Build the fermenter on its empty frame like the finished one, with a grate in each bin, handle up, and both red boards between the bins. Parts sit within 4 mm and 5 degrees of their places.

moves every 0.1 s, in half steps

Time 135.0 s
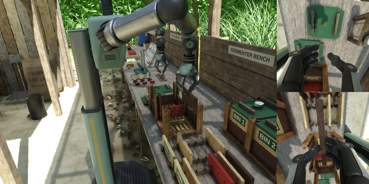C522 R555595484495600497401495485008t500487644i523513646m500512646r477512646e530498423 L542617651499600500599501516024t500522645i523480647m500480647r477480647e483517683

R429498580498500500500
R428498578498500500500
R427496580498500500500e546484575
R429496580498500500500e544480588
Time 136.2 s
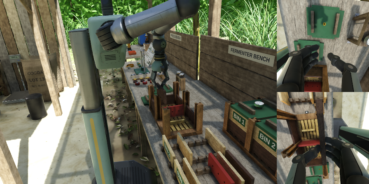C522 R526599519496600493401495486008t500487644i523513646m500512646r477512646e550496462 L542617651499600500599501516024t500522645i523480647m500480647r477480647e483517683

hold
Rt500528484i500483493
hold
hold
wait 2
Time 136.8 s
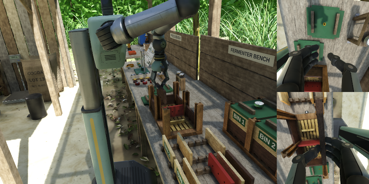C522 R526599519496600493401495485008t500487644i523512646m500512646r477512646e550496462 L542617651499600500599501516024t500522645i523480647m500480647r477480647e483517683

R497498496
hold
R497500496
hold
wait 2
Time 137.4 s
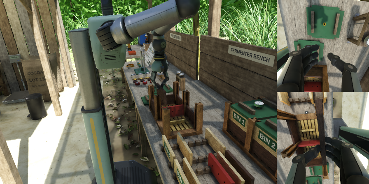C522 R526600519496600493401495485008t500487644i523512646m500512646r477512646e550496462 L542617651499600500599501516024t500522645i523480647m500480647r477480647e483517683

R498508500498500502500
R498518500497500505500
R498522500
R498520500
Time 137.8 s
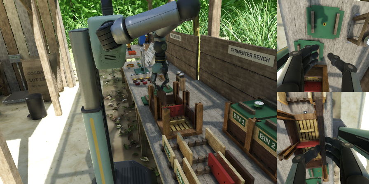C522 R526602519493599491401492486008t500487644i523512646m500512646r477512646e551499463 L542617651499600500599500516024t500522645i523480647m500480647r477480647e483517683

R497520505
R495524507502500500500
R496524501504500501500
R497520494508500501500
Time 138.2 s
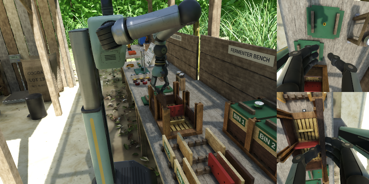C522 R525608520493599492401492486008t500487644i523512646m500512646r477513646e553504465 L542617651499600500599500516024t500522645i523480647m500480647r477480647e483517683

R497512494
hold
hold
hold
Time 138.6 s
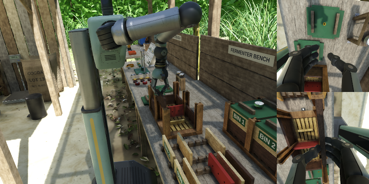C522 R525610519493600495401492485008t500487644i523512646m500512646r477513646e552505462 L542617651499600500599500516024t500522645i523480647m500480647r477480647e483517683

R500518498504500501500e500512488
R501542494509500503500e500528478
R499568494e505554485
R497586496i500483492e509570503
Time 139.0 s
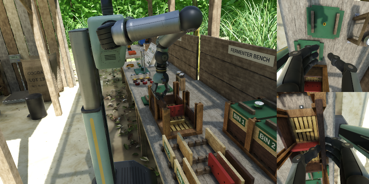C522 R526618518492600498401492485008t500487644i523512646m500512646r477512646e553511460 L542617651500600500599500516024t500522645i523480647m500480647r477480647e483517683

R498600498e508578513
R498600500e504576513
R498584500
R496564499
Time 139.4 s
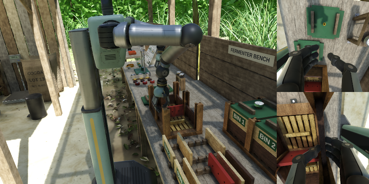C522 R526637518491600498401491485008t500487644i523512646m500512646r477512646e554527463 L542617652500600500599500516024t500522645i523480647m500480647r477480647e483517683

R496542499
R498524500
hold
hold
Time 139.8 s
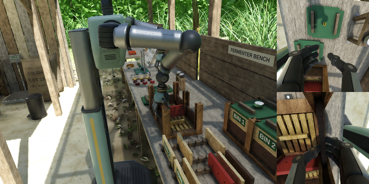C522 R526646518492600498401492485007t500487644i523512646m500512646r477512646e553532463 L542617651500600500599500516024t500522645i523480647m500480647r477480647e483517683

Rt500521490i500487494m500487495r500488496
Rt500507497i500495498m500495498r500496498
Rt500499500i500501500m500501500r500501500
hold
Ri500501500m500501500r500501500
R498494498t500499500
R500478498t500497500i500503500m500503500r500503500
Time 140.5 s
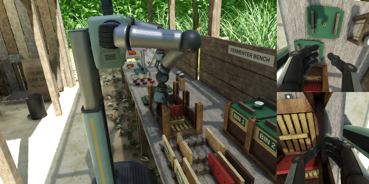C522 R526645519492600498401492485012t500485644i523515647m500515647r477515646e553532463 L542617652499600500599501516024t500522645i523480647m500480647r477480647e483517683

R500456498t500496500i500504500m500504500r500503500
R498428498i500503500
R497406496i500502500e500428488 Le502500500
R497392496t500498500r500501500e497414484
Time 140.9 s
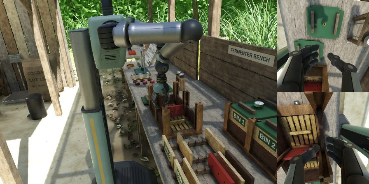C522 R526631519492600499401492485019t500481645i523518647m500518647r477517646e554522461 L542617651500600500599500516024t500522645i523480647m500480647r477480647e483517683

R501392494e491414481
R515410481
R533434466r500501500
R555462444500500500500
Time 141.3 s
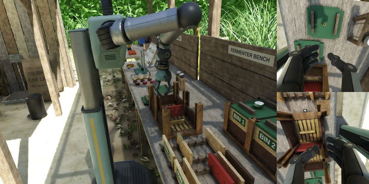C522 R531610514492600499401492485021t500480645i523518647m500519647r477518646e550506453 L542617652499600500599500516024t500522645i523480647m500480647r477480647e483517683

R568484427
R572496416
R572500414
R572500412500500498500e458496434
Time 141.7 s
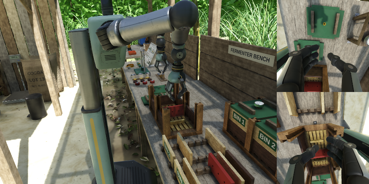C522 R547610496492600499401492485021t500480645i523518647m500519647r477519646e541505435 L542617651499600500599501516024t500522645i523480647m500480647r477480647e483517683

R569502411e460496444
R567506411
R565512407
R563516408500500498500
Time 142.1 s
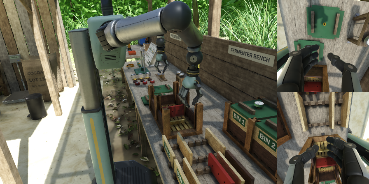C522 R562612476493600499401493485021t500480645i523518647m500519647r477519646e532505423 L542617651499600500599500516024t500522645i523480647m500480647r477480647e483517683

R559522408
R557530407
R553534409e489530482
R549538410e494534487
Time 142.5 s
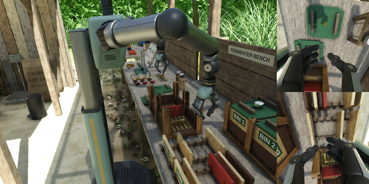C522 R574618456493600500401493485021t500480645i523518647m500519647r477519646e528510418 L542617651500600500599500516024t500522645i523480647m500480647r477480647e483517683

R549540408500500498500e496540491
R546542406
R542542407
R542540405499500496500e507536503
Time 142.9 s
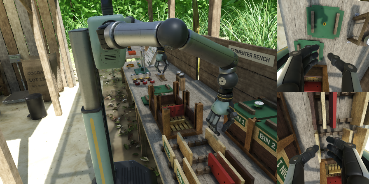C522 R583627438493600500401493485021t500480645i523518647m500519647r477519646e528517417 L542617651500600500599500516024t500522645i523480647m500480647r477480647e483517683

R539540408e514540508
R535542411
R533540421
R521536446e518542523
